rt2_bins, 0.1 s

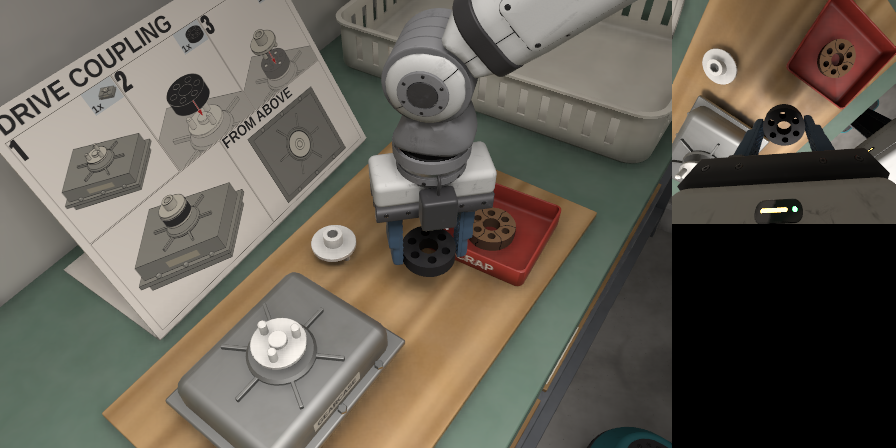R 476 149 939, 0 0 -100, -71 -71 0, 56. Camera 253 501 1442, 48 -47 -74, -77 -63 -9

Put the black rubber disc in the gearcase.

0 132 139 136 128 128 142 127
